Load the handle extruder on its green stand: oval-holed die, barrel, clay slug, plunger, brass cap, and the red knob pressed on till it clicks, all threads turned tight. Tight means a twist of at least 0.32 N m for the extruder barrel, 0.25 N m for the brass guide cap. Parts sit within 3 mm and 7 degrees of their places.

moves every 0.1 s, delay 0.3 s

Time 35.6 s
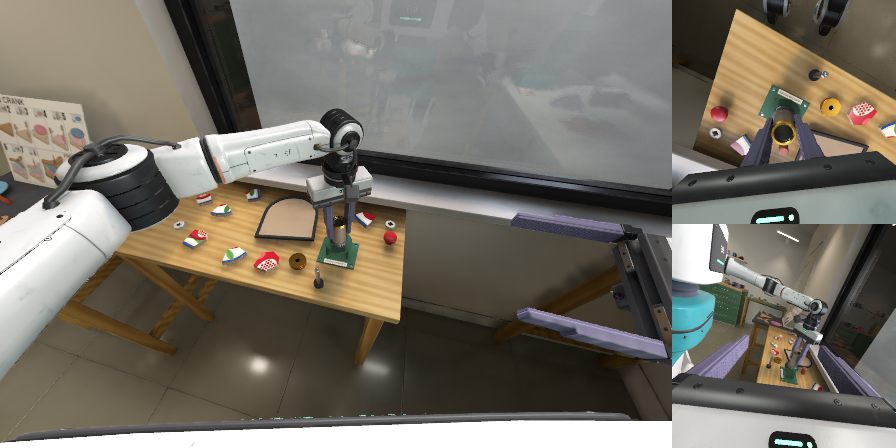C549 R563565289405507532530481593128e606595204 L502613340499600500402499483036e439542300

L500500499500535500500
L500500499500518500500
hold
hold
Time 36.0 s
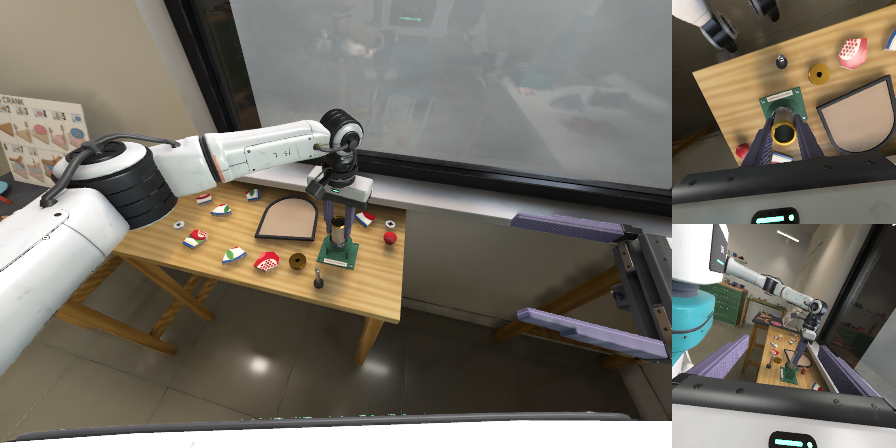C549 R562565289405507532530481593128e606595204 L502613340500600500413500550036e439541300

L500500499500500500510
hold
hold
hold
L500500500500499500500
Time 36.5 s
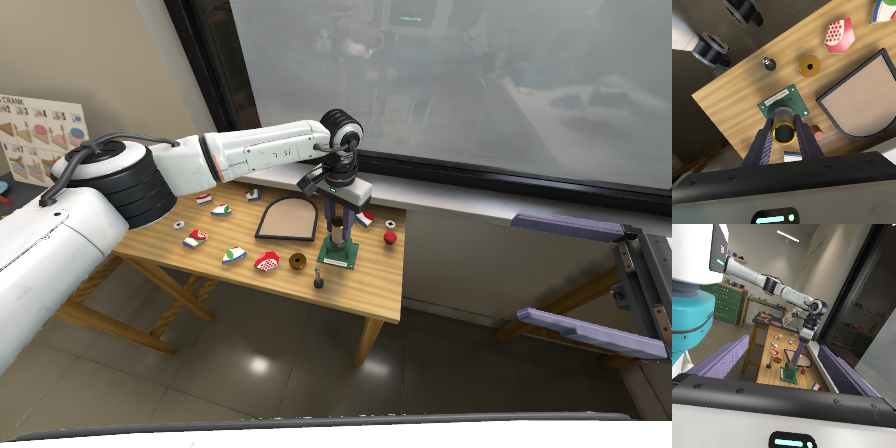C549 R563565289405507532530481593128e606595204 L502613340500600500419500558036e439541300

L500500500500487500500
L500500500500472499500
L500500500500460499500
L500500500500452500500
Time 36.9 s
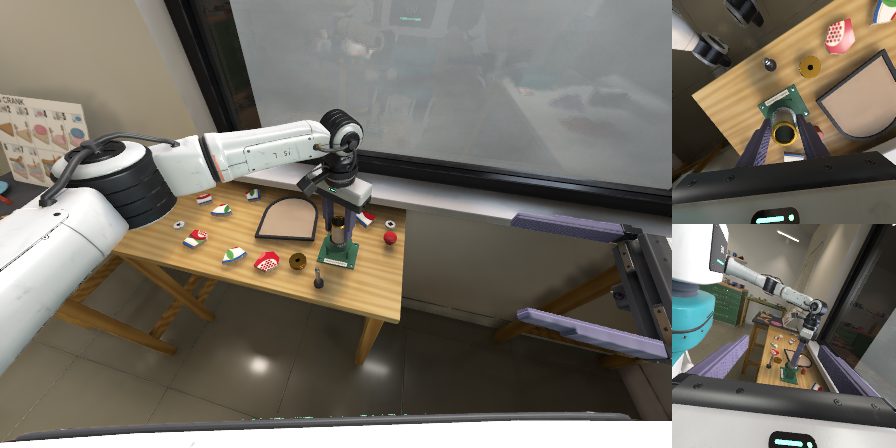C549 R563565289405507532530481593128e606595204 L502613339500600500414500552046e439541300

L500500500499448500500e502505500
L500500500499447500500
L499500500500447500500
L500500500500447500500
